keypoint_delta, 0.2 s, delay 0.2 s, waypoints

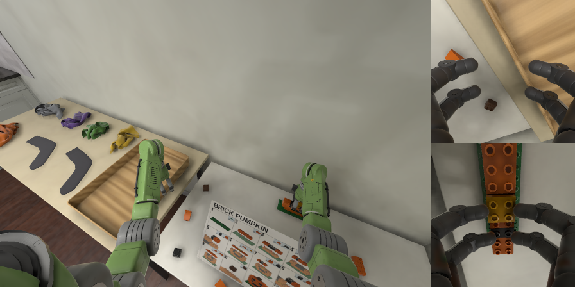R 411 815 408, 3 100 -4, -45 -2 -89, 25, tips 18 -22 131, 18 19 131, -18 17 130, -18 -17 130. L -250 726 463, 0 100 0, -54 0 84, 55, tips 18 35 135, 18 -36 135, -18 -35 135, -18 35 135. Base. Camera 1625, 0 69 73, 100 0 0

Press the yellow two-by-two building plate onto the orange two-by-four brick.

R503504497492499502496501510t500501499i500497499m500499499r500500500 L500501499499499506502499498t501500499i500500500m500501499r500500500 B500500500
